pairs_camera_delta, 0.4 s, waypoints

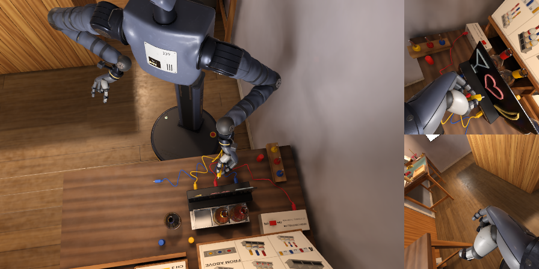R -502 -181 1323, -27 93 25, -79 -37 49, 53, tips 15 0 124, 15 93 125, 6 43 74, -10 40 66, -22 39 59. L 81 159 1172, -51 78 36, -82 -33 -47, 1, tips 15 -36 124, 17 -58 125, 6 -45 63, -10 -43 56, -22 -42 51. Base. Camera 1350, 2 -35 -94

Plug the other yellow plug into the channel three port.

R: position x=+0 y=+0 z=+0 grip=-1 thumb thumb_x=+0 thumb_y=+0 thumb_z=+0 index index_x=+0 index_y=+0 index_z=+0 ring ring_x=+0 ring_y=+0 ring_z=+0 little little_x=+0 little_y=+0 little_z=+0 | L: position x=+104 y=-2 z=+7 rotation rx=+3.1 ry=-6.6 rz=-7.8 grip=-1 thumb thumb_x=+4 thumb_y=-27 thumb_z=-12 index index_x=+4 index_y=+27 index_z=-13 middle middle_x=+0 middle_y=+0 middle_z=+0 ring ring_x=+0 ring_y=+0 ring_z=+0 little little_x=+1 little_y=+1 little_z=+0 | base forward=+0 left=+0 turn_left=+0.0
